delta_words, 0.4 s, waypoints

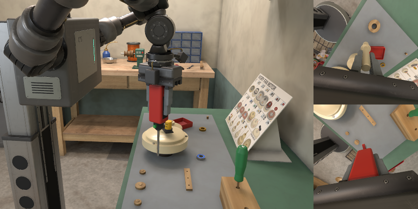R 10 245 697, 0 100 0, 82 0 -57, 42. L 27 326 1263, 0 100 0, 92 0 40, 18. Base. Camera 539, 1 32 95, 100 -2 0

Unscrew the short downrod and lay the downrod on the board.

R left 1 up 2 tipaway 0 close 12 L left 4 down 40 away 68 cw 5 close 9
